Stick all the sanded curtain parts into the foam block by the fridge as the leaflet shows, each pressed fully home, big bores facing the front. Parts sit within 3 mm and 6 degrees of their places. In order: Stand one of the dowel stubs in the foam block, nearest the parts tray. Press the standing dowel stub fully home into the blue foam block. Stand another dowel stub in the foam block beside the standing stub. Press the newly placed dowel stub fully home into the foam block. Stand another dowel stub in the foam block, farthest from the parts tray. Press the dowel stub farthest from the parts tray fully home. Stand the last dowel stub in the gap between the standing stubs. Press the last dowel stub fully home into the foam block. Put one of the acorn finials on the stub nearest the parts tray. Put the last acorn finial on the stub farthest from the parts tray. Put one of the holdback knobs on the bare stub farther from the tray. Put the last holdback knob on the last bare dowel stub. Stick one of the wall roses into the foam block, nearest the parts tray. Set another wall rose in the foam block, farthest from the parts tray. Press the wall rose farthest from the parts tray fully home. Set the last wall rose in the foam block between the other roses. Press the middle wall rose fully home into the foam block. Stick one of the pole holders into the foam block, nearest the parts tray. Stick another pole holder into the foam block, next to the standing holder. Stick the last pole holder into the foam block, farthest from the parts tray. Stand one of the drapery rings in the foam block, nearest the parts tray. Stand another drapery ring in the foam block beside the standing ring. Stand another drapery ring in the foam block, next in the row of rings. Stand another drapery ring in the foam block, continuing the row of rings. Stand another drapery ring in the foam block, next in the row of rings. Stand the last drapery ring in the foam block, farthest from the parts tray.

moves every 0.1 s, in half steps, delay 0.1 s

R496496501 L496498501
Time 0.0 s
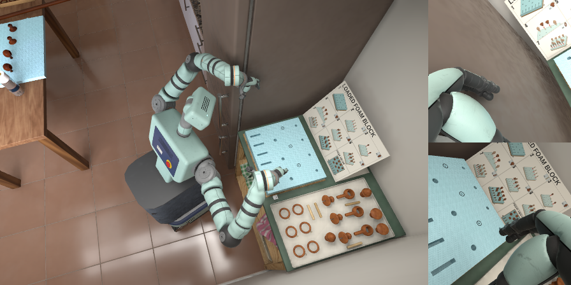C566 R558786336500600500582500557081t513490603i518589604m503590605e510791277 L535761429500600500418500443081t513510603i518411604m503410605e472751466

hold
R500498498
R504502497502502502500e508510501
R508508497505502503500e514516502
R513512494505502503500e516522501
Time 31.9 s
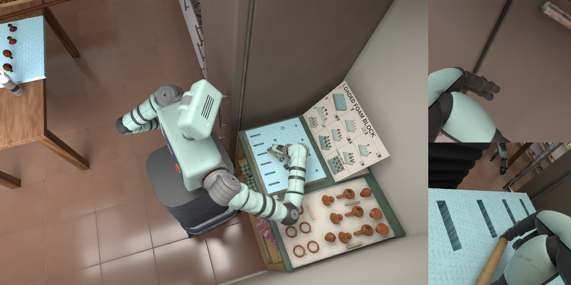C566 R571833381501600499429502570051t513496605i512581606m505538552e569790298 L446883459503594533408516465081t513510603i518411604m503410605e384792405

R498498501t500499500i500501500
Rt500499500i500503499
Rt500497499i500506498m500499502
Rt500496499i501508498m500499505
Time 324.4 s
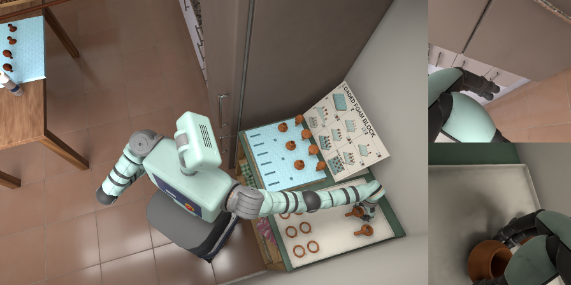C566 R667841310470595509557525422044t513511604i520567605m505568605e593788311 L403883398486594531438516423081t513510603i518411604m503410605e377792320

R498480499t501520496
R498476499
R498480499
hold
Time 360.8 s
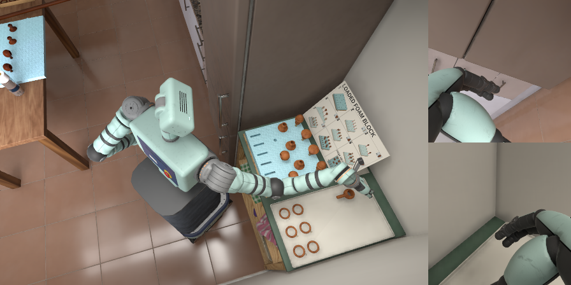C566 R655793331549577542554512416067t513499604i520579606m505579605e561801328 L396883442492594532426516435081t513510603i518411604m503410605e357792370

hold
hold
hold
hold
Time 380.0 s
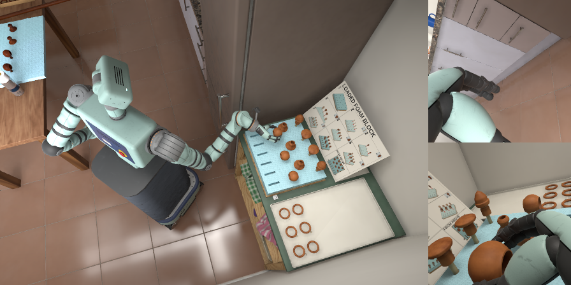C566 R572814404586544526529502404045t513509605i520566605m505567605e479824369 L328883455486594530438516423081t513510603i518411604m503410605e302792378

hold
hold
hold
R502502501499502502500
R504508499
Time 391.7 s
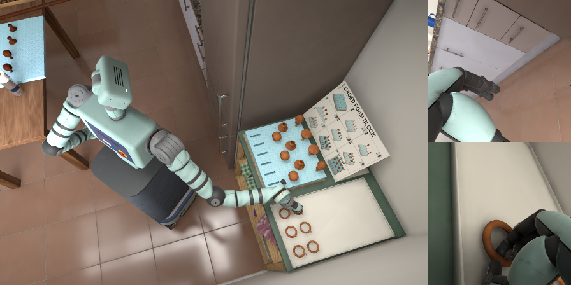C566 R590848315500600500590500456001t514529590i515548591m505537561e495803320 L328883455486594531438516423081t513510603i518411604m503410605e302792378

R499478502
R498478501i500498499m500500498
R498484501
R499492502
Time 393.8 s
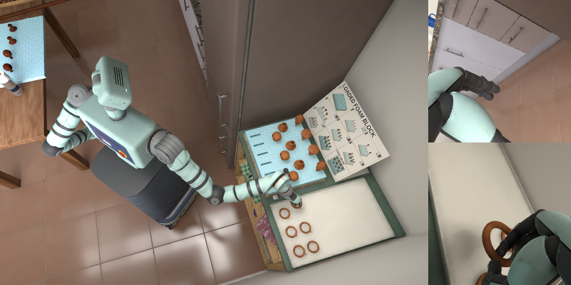C566 R584828322501600500576499435000t515529590i515547591m505537557e495805323 L328883455486594531438516423081t513510603i518411604m503410605e302792378

R456486548498558499500t500502499
R454496548498558501500t500503499i501497499m500500499
R453498550498558501500
R453498551496558501500
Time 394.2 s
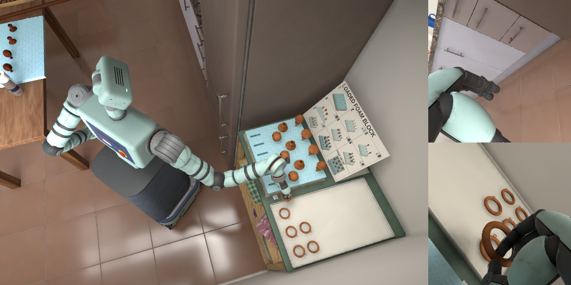C566 R574826331502600499541498409000t515529590i516547591m505537557e496813341 L328883455486594531438516423081t513510603i518411604m503410605e302792378

R453498551496560501500m500500499
R455498550498560501500
R455498550497558503500e501482625
R459504543497548503500e497478609
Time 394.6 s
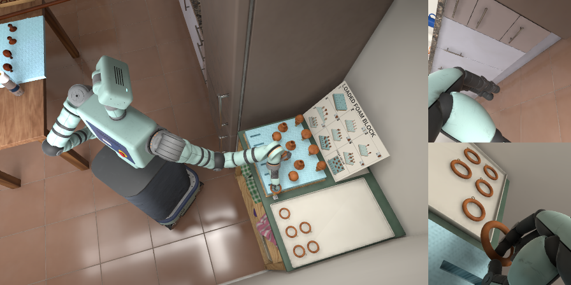C566 R564826342502600497497497400000t515529590i516547592m505537556e496815366 L328883455486594531438516423081t513510603i518411604m503410605e302792378

R471514531497534503500e493482573
R483514518498520501500e495488540
R492506508498508501500e498496516
Rt500502500i500498499m500500501
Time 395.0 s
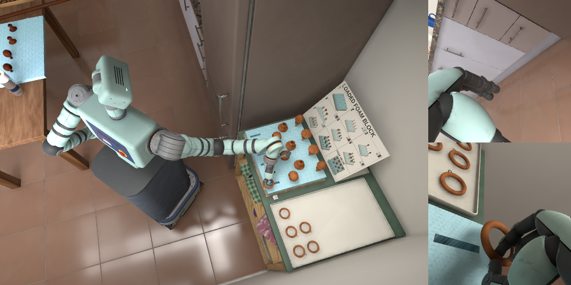C566 R558829348500600496475496403000t515529590i516547592m505537556e495811383 L328883455486594530438516423081t513510603i518411604m503410605e302792378

R500496500
hold
hold
hold
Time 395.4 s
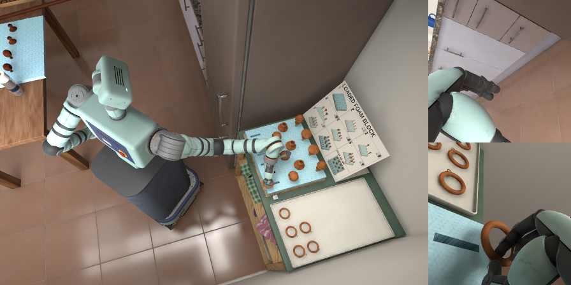C566 R558829348499600495475495403000t514529591i516547592m505537556e495811384 L328883455486594530438516423081t513510603i518411604m503410605e302792378

R499498498
hold
hold
hold
R500512500501508498500
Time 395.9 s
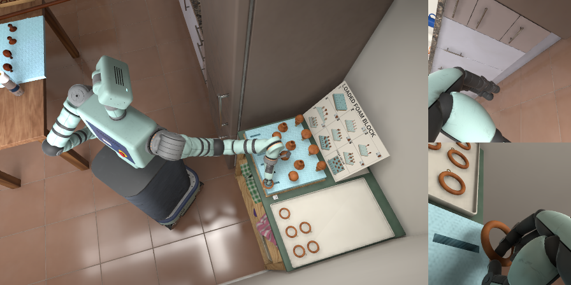C566 R558829347499600495475495403000t514529591i516547592m505537556e495811383 L328883455486594531438516423081t513510603i518411604m503410605e302792378

R500528500501514498500
R500530500500510500500
R499524502500506500500
R499512502
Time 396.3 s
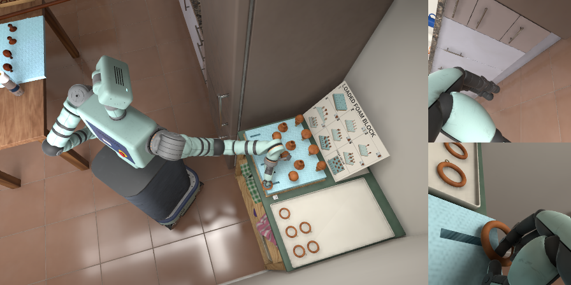C566 R559835347499600495468495406000t514529591i516547592m505537556e495811384 L328883455486594530438516423081t513510603i518411604m503410605e302792378

hold
R498496499
hold
Rt501502499
Rt500501500i500499500
Rt500499500i500501500
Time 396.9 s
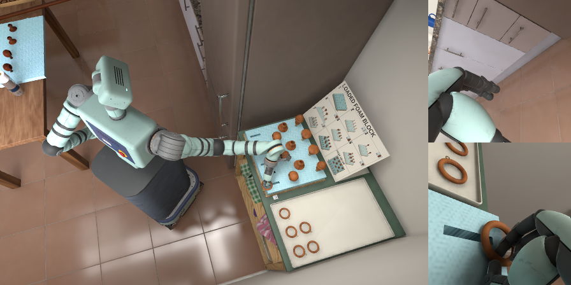C566 R559836347499600495467496406000t514529591i516547592m505537556e495811383 L328883455486594530438516423081t513510603i518411604m503410605e302792378

Rt500498500
Rt500498500i500502500
Rt500497500i500503500
Rt500494500i499507500m500500501
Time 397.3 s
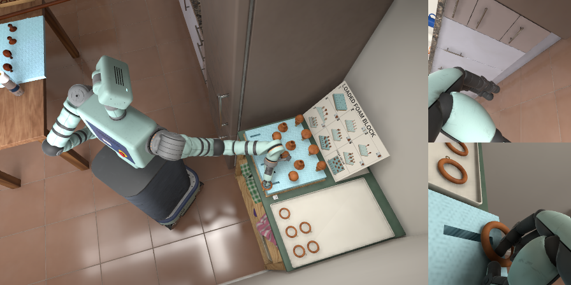C566 R559836347499600495467496406003t514527591i516549592m505537557e495811383 L328883455486594530438516423081t513510603i518411604m503410605e302792378

Rt500496500m500500503
Rm500500504
Rm500500504
hold
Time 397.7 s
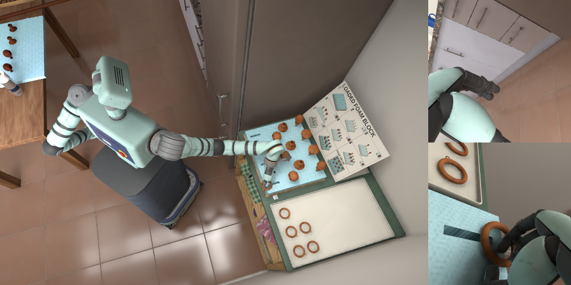C566 R559836347499600495467496406010t514523591i515555592m505537559e495811383 L328883455486594530438516423081t513510603i518411604m503410605e302792378

Rm500500502
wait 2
R500484500
R500470500500498500500
R498460501498490499500
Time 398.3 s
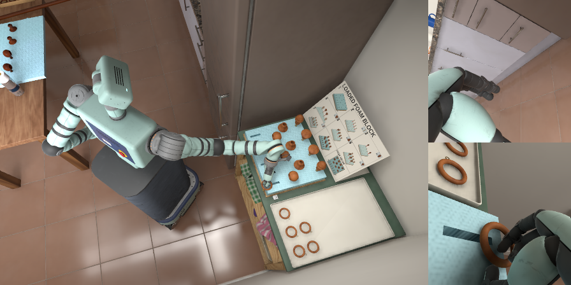C566 R559835347499600495467496406011t514523591i515556592m505537562e495811384 L328883455486594531438516423081t513510603i518411604m503410605e302792378

R498454499494480500500
R497464495489464503500
R495480495487454503500
R497492497491468502500
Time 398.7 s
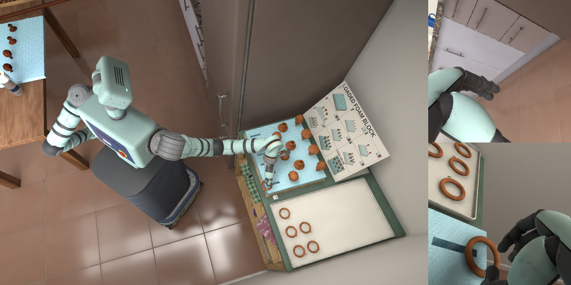C566 R558826347500600491483491402011t514523591i515556592m505537562e494813382 L328883455486594530438516423081t513510603i518411604m503410605e302792378

hold
hold
hold
Re499494518
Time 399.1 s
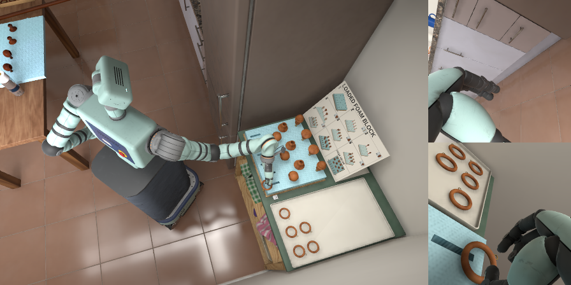C566 R558826346501599487497487401011t514523591i515556592m505537562e491816378 L328883455486594531438516423081t513510603i518411604m503410605e302792378

Re498486547
Re497476564
Re498468570
Re499460572
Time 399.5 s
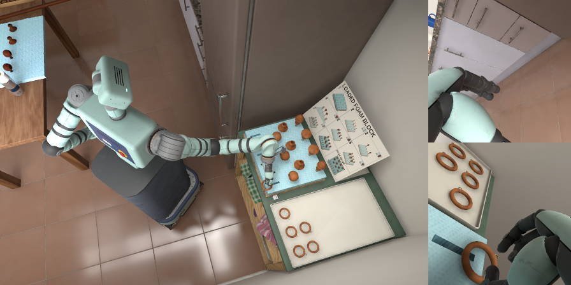C566 R558826346500599487497488401011t514523591i515556592m505537562e490813387 L328883455486594531438516423081t513510603i518411604m503410605e302792378

Re503454573
Re506444570
Re509434567
Re512426561
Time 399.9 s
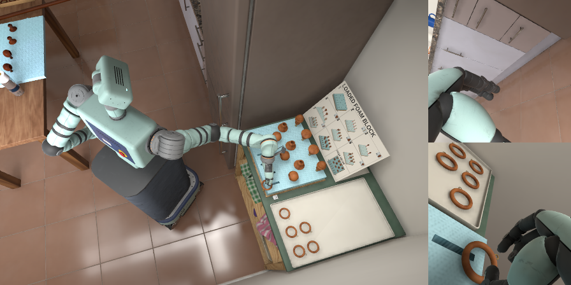C566 R558826346500599488497488401011t514523591i515556592m505537562e491803402 L328883455486594530438516423081t513510603i518411604m503410605e302792378

Re511446542
hold
hold
hold
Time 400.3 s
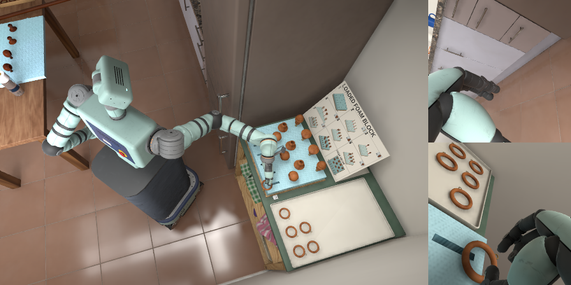C566 R558826346500599487497487401011t514523591i515556592m505537562e493792411 L328883455486594530438516423081t513510603i518411604m503410605e302792378

hold
R497496495492478500500
R496494493486454498500
R494494492485446496500
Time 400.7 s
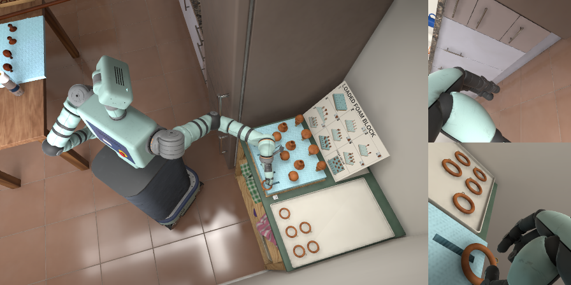C566 R558826345502599483509483402011t514523591i515556592m505537562e491794411 L328883455486594530438516423081t513510603i518411604m503410605e302792378

R492496492485446496500
R492496490485448494500
R494498490486448492500
R494498490486446492500
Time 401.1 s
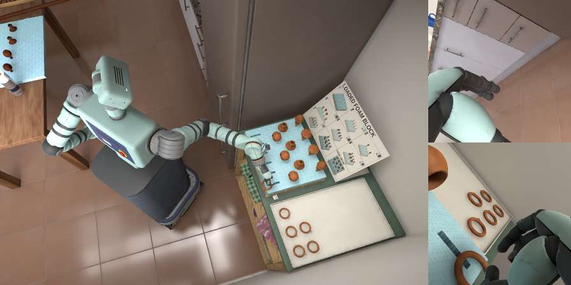C566 R557825343515596475546471416011t514523591i515556592m505537562e478806409 L328883455486594530438516423081t513510603i518411604m503410605e302792378

R495498488486446490500e440562440
R495498488489448487500e434574406
R493500488491446487500e432576378
R493502486491444487500e432568353
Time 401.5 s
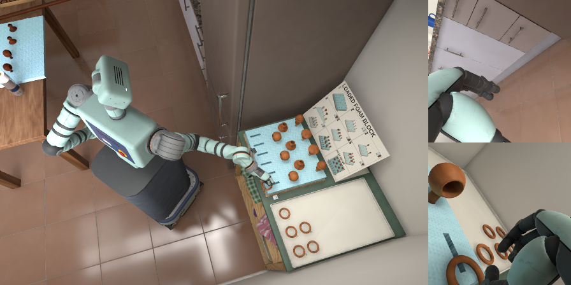C566 R557824341533591475572459444011t514523591i515556592m505537562e465820395 L328883455486594530438516423081t513510603i518411604m503410605e302792378

R495500486493446486500e432552332
R495500486496446484500e433528310
R495502486498444483500e436500294
R495502486500444484500e443472296
